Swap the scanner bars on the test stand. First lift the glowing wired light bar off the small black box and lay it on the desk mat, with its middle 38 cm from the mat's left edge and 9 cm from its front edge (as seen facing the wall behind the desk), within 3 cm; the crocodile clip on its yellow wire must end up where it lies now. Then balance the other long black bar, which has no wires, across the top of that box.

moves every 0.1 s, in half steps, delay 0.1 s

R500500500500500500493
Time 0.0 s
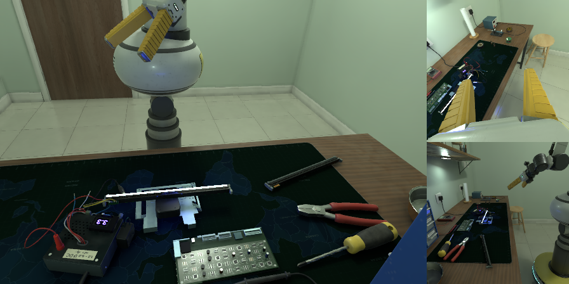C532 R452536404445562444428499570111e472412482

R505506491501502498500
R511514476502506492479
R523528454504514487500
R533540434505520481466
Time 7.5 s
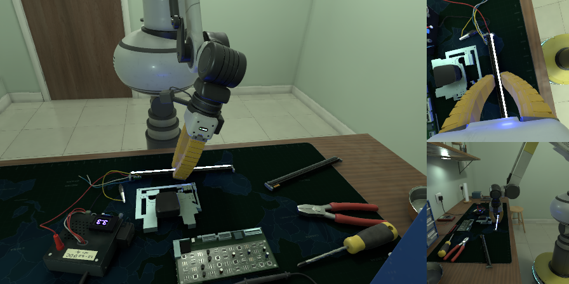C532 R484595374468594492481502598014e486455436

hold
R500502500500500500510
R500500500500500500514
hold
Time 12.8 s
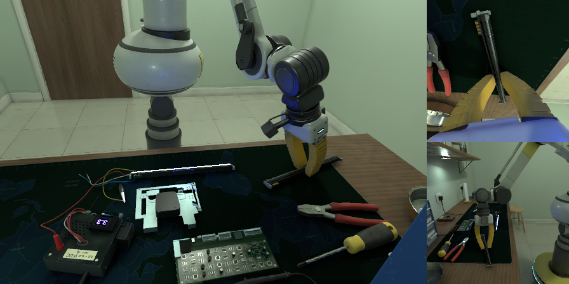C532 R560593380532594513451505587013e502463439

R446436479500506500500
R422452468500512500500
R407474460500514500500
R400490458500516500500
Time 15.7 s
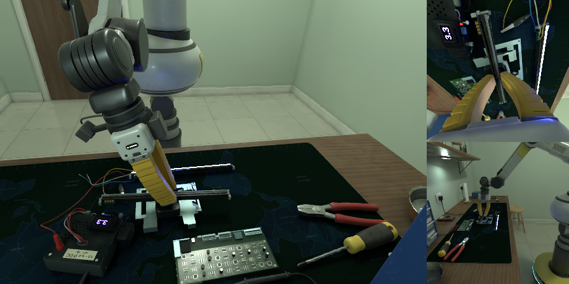C532 R482587347534594499488505599013e460461429

R500500500
hold
hold
R500500500
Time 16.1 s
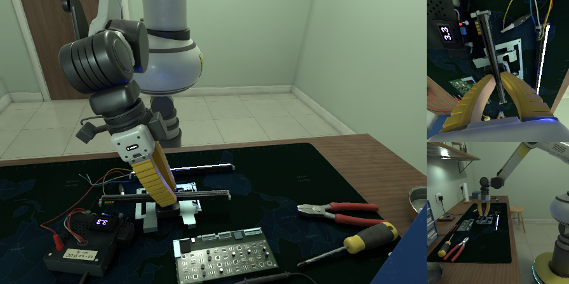C532 R482587347534594499488505599013e460461428

hold
hold
R500484500500500500504
R499464502500500500516
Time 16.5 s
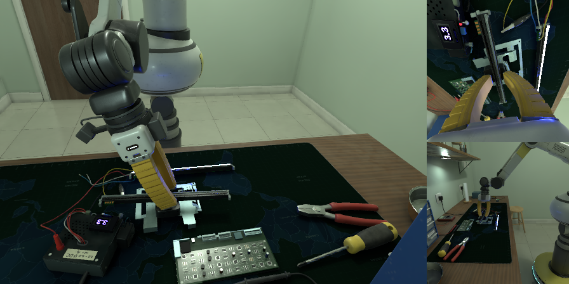C532 R482587347534594499488505599028e460461428

R498438508
R498418516496500499537
R496412530490500499500
R495416542484500498540
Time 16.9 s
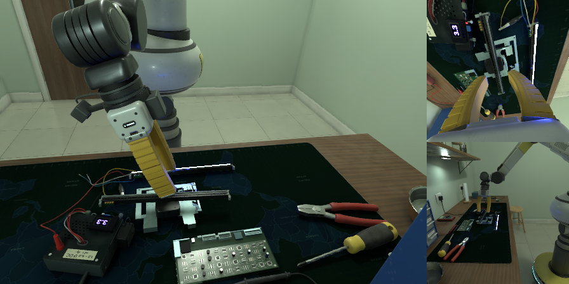C532 R482576348534594499488506599060e460452433

R494428544484500498521
R496442538487500496514
R497460526492500498500
R497476518496500499500
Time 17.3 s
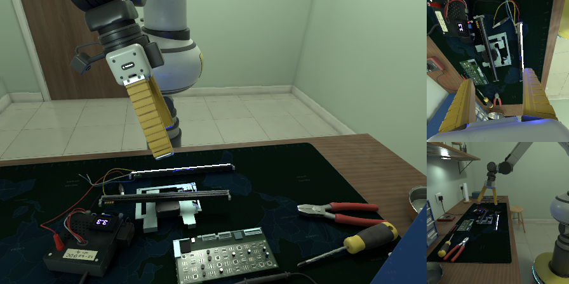C532 R481560356535593489488516598111e459435446

R498490508498500499500
hold
R500500500
hold
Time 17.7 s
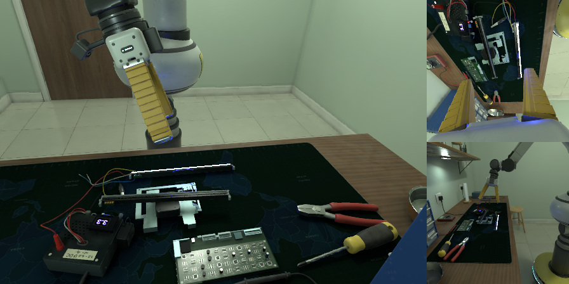C532 R481557359536592486488519598111e458432449

hold
hold
hold
hold
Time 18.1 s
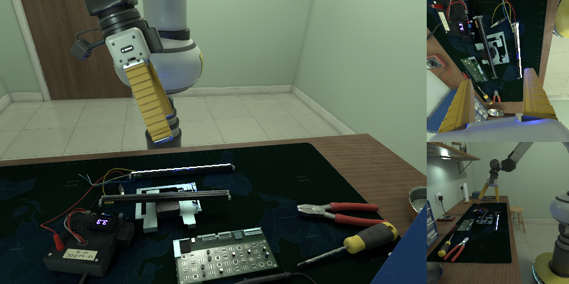C532 R481557359536592487488519598111e458432449

hold
hold
hold
hold
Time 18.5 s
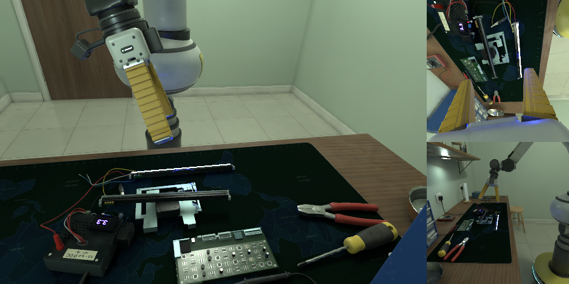C532 R481557359536592487488519598111e458432449

done
